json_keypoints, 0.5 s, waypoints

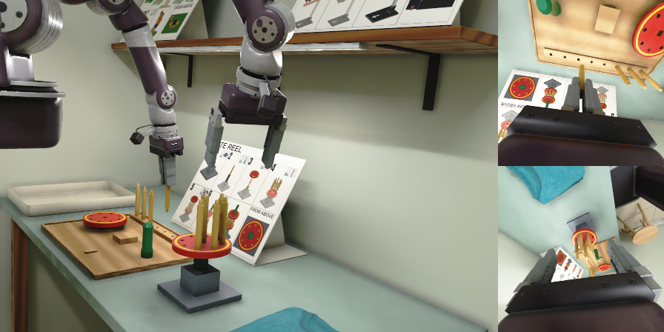R 389 -286 1103, 8 33 -94, -97 25 1, 94. L 522 197 957, 15 1 -99, -1 100 1, 12. Base. Camera -96 -923 1225, 61 77 -17, 79 -61 7
{"right": {"points": [379.5, -326.1, 1215.7, 444.2, -300.6, 1102.6, 333.9, -271.7, 1103.4]}, "left": {"points": [503.5, 195.8, 1075.9, 521.6, 212.6, 957.4, 521.8, 180.9, 957.2]}, "base": [0.0, 0.0, 0.000]}

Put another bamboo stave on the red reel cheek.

{"right": {"points": [379.4, -326.6, 1215.7, 444.2, -301.0, 1102.7, 334.0, -272.1, 1103.4]}, "left": {"points": [464.7, 9.0, 1132.0, 482.5, 20.0, 1013.4, 482.6, 0.0, 1013.3]}, "base": [0.1, 0.1, 0.000]}
